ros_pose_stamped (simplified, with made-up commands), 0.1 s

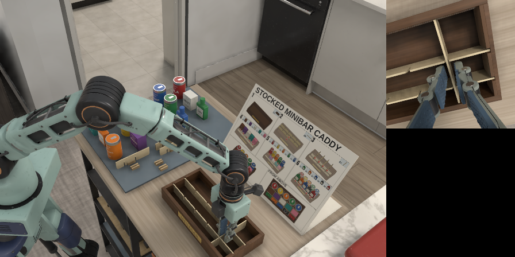R 632 -39 931, 0 -1 -100, 61 -79 0, 16. Base. Camera 541 -671 1909, -1 74 -67, 100 4 2
pose: {position: {x: 0.6324, y: -0.0394, z: 0.9306}, orientation: {x: 0.947, y: 0.322, z: -0.002, w: 0.003}}
gripper: {position: 0.0160}
base: {forward: 0.0000, left: 0.0000, turn_left: 0.000}

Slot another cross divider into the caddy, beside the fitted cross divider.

pose: {position: {x: 0.6324, y: -0.0394, z: 0.9356}, orientation: {x: 0.947, y: 0.322, z: -0.002, w: 0.002}}
base: {forward: -0.0001, left: 0.0000, turn_left: 0.000}
